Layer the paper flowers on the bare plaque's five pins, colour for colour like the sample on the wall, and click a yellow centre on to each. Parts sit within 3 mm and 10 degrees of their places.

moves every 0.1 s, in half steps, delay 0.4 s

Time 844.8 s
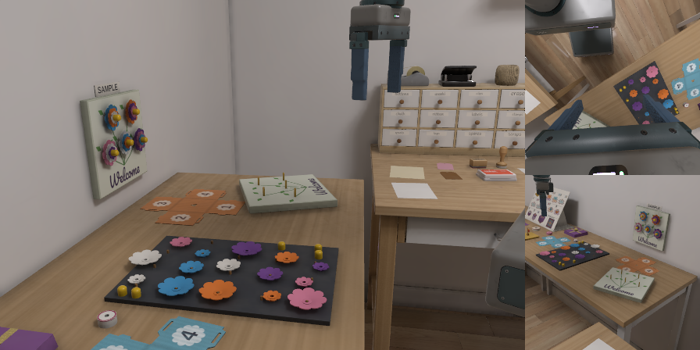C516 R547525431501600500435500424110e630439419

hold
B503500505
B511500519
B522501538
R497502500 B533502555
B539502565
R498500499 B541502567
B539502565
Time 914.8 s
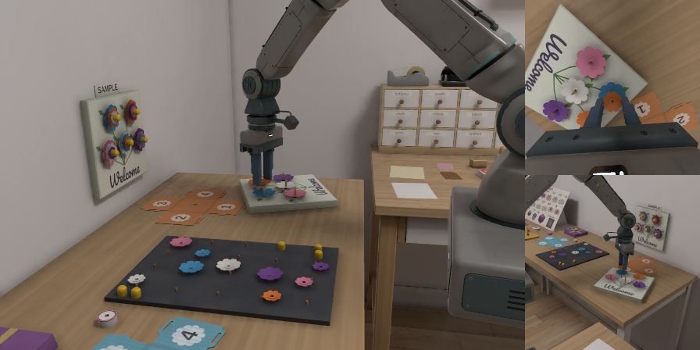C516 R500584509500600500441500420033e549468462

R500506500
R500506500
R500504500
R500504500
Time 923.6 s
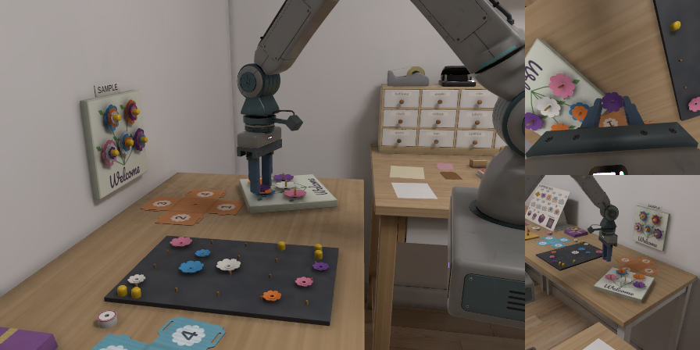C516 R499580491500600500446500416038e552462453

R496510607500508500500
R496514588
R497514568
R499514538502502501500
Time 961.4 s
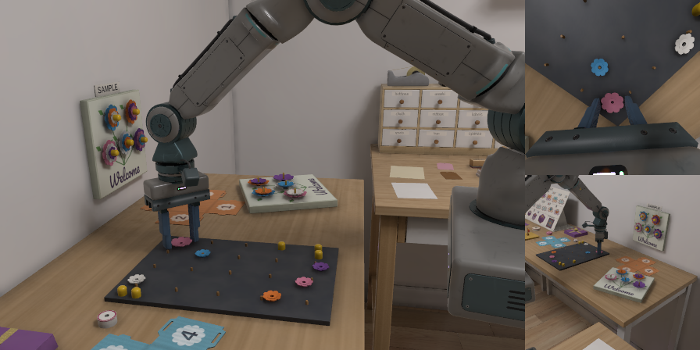C516 R461595448500600500415500447041e529484428

hold
hold
hold
hold
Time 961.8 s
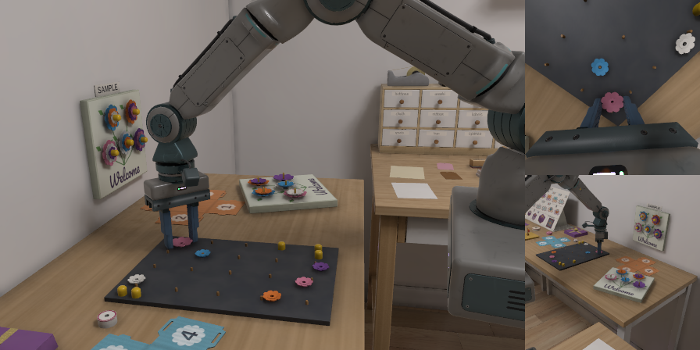C516 R461595448500600500415500447039e529483428

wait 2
R500496500
R500492500
R500484500
R503478503
R510468513500496500500
R518462528500492500500
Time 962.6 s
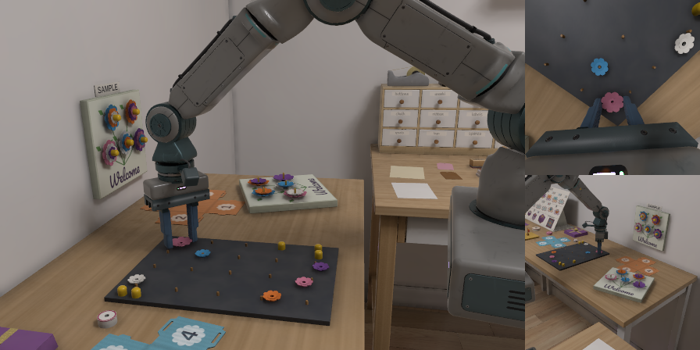C516 R461594448500600500415500447039e529483428

R533462557500490500500
R547468580500488500500
R556474598500488500500
R559480600500488500500
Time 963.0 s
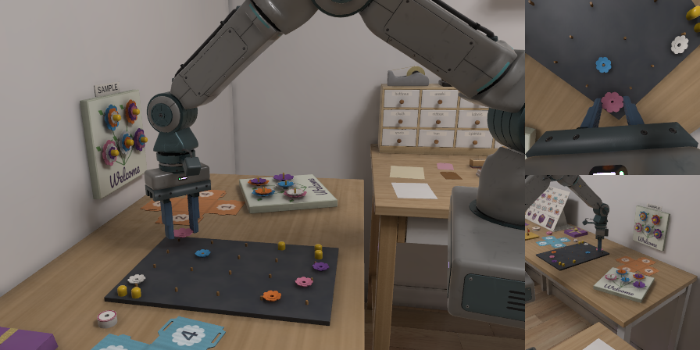C516 R463588451500600500417500444039e532479429

R560488602500488500500e528478547
R562490600500488500500
R559492600501490498500
R559494600501490498500
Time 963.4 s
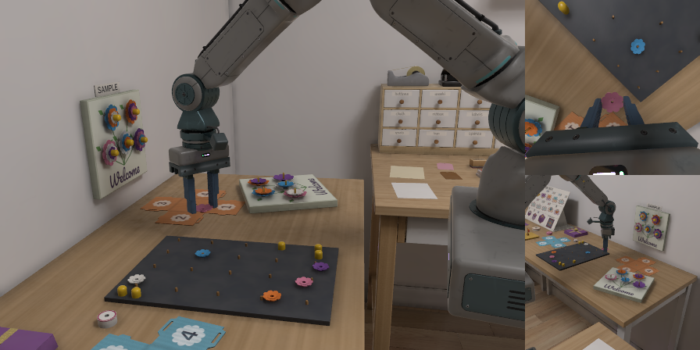C516 R473582469500600500422500438039e538472439

R560496602501490498500
R560496602500488500500
R560498602500488500500
R560502602500490500500
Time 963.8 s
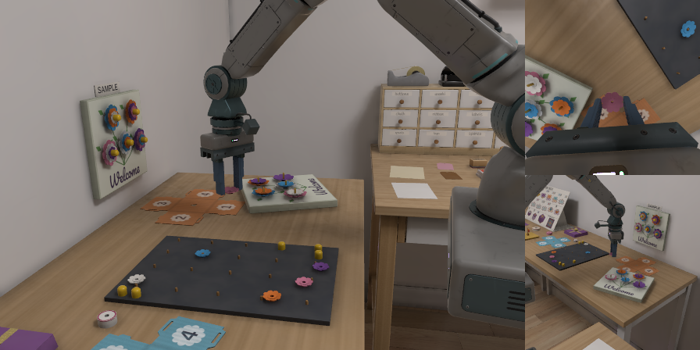C516 R485581489500600500427500432039e543469449

R562504600501490498500
R560504599501490498500
R559508598500490500500
R557512596500490500500
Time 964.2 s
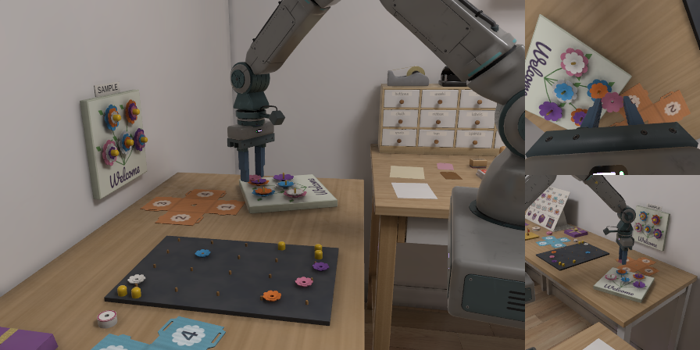C516 R497581510500600500433500426039e549469461

R549514581500492500500
R535514561
R521514534503498500500
R510510516
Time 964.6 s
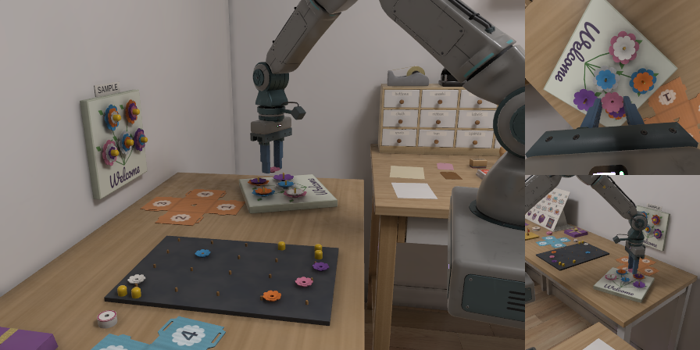C516 R509582530500600500438500421039e553472474

R503506503
R500502500500500500500
hold
hold
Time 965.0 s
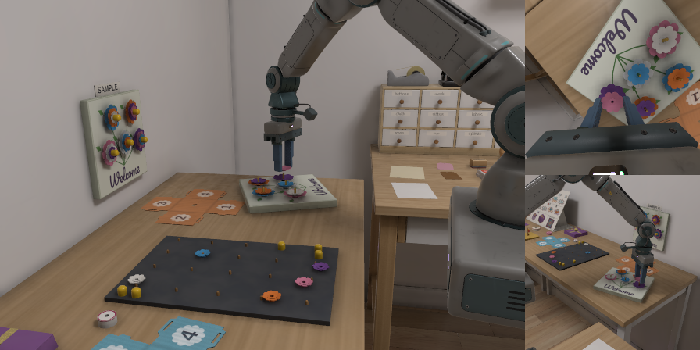C516 R515585539500600501440500420039e555475479

R500500500
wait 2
R498500499
R497500500500498500500
R497502500
R498504499
R498504499
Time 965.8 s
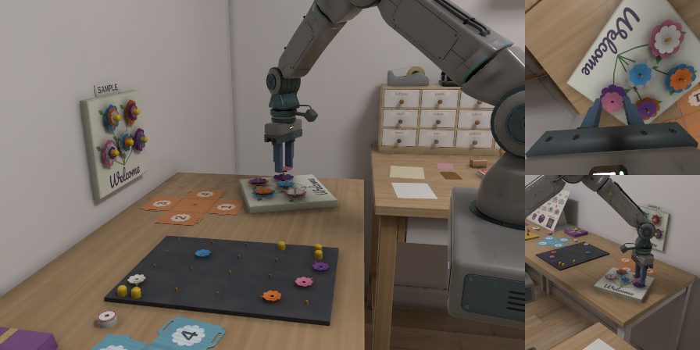C516 R515585539500600501440500420039e555475479

R500504500
R500504500
R500506500
R500504500
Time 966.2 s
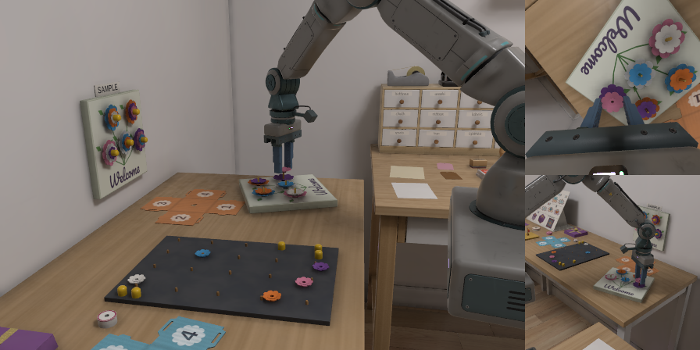C516 R514586539500600500441500419039e554475479

R500504500
hold
hold
hold
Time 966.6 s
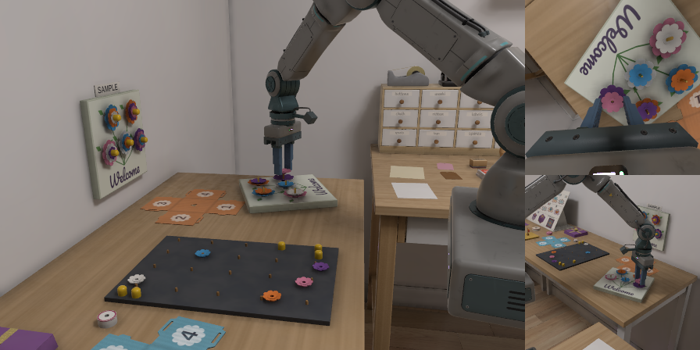C516 R514587539500600500441500419039e554476480

R500506500
R500510500
R500512500
R500510500500500500506
hold
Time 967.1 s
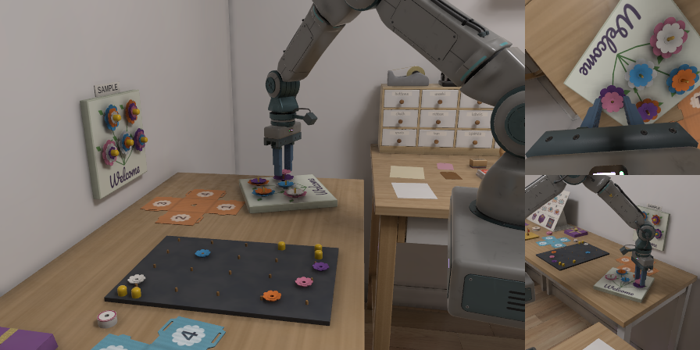C516 R514587539500600501441500419039e554476480

hold
hold
hold
hold
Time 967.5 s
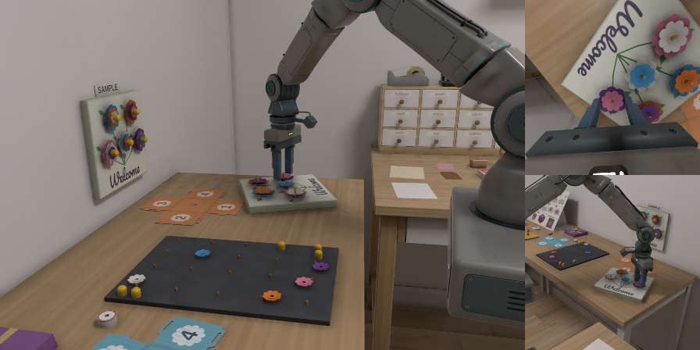C516 R514589539500600501441500419045e554477481

R501488498
R500476494500498500497
R491468477500494500500
R479470453500490500500
R467476425500488500500
R460480402500488500500
R456486391498488499500
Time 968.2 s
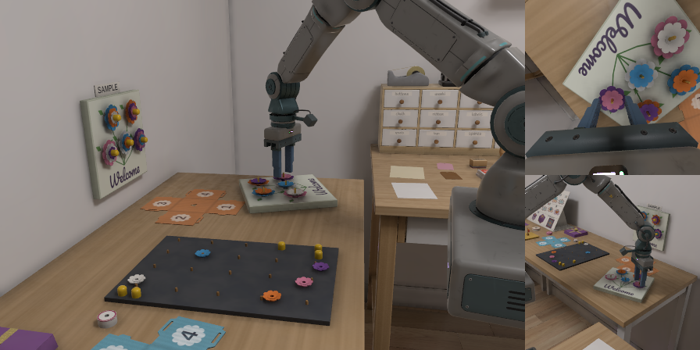C516 R514586538500600501442500419045e555474479

R454490390498488499500
R454494390500488500497
R454496387499488502500
R454498387499488502497
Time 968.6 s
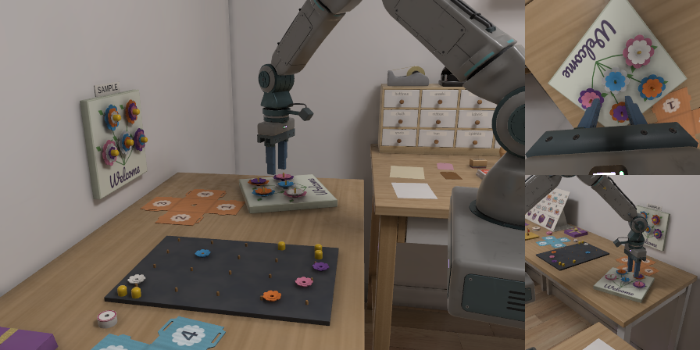C516 R507582522500600501449500414042e553468468

R454498390498490499500
R456500391498490499497
R454502390500488500500e481498442
R454504390500488500497
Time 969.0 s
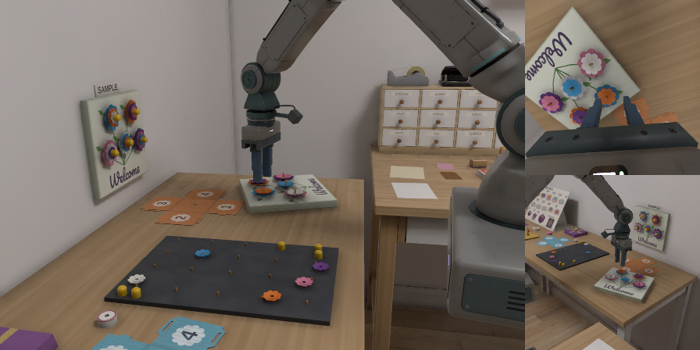C516 R498580499500600500456500410036e551464457

R454506387500490500500
R454508390500490500500
R454510390499490502500
R454514390499490502500
